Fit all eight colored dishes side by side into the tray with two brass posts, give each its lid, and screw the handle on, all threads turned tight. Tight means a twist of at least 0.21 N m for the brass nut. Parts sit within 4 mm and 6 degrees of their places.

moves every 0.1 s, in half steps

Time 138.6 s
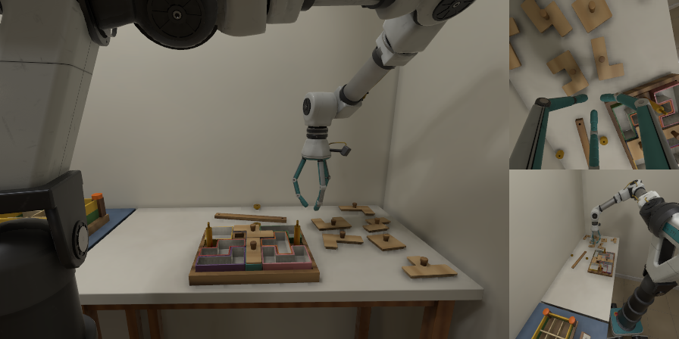C514 R542573430499600500421500438030t500479700i518510699m481510700e566454357

R598538537501502498500
R580544529501502498500
R550542517
R521534507
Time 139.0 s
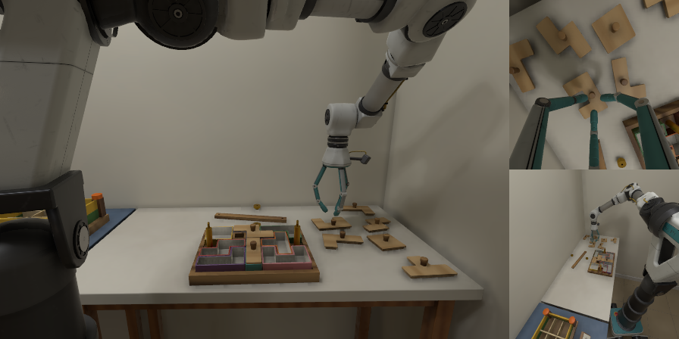C514 R560580436499600500420499439030t500479700i518510699m481510700e565459361

hold
R498506496
hold
hold
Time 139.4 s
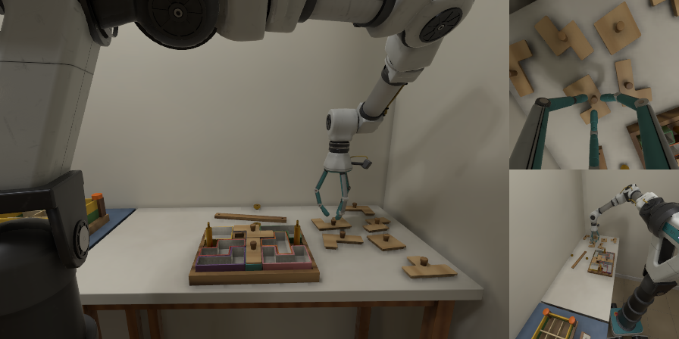C514 R561584437500600500420500440030t500479700i518510699m482510700e565460362

R497496498
hold
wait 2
R498500496t500501500m501500500
R498514496t500505500i496498500m505497500
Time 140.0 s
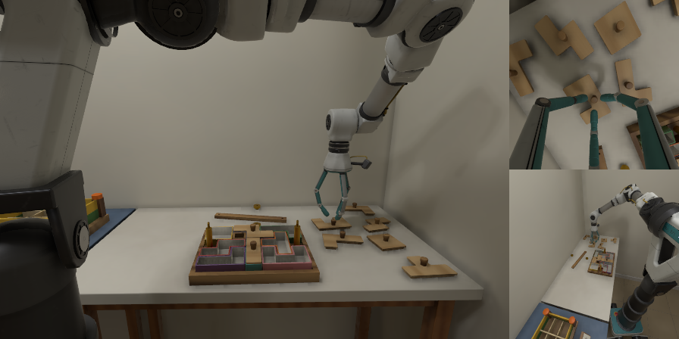C514 R561584437500600500420500440028t500479700i518510699m482510700e565460362

R498528496t500505500
R497534498t500505500i496498500m505497500
R498528499t500505500i496498500m505497500
R499516497t500505500i496498500m505497500
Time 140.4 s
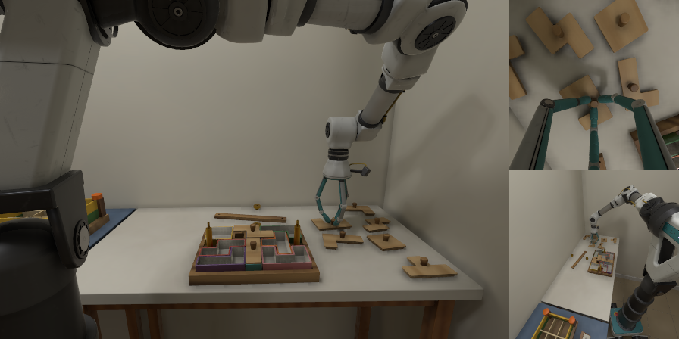C514 R561590437500600500420500440014t500487700i513507699m489506700e564463365

Rt500505500i496498500m505497500
Rt500503499i497498499m505497498
Rt500509496i489494495m512493494
Rt500515494i481489492m519489491
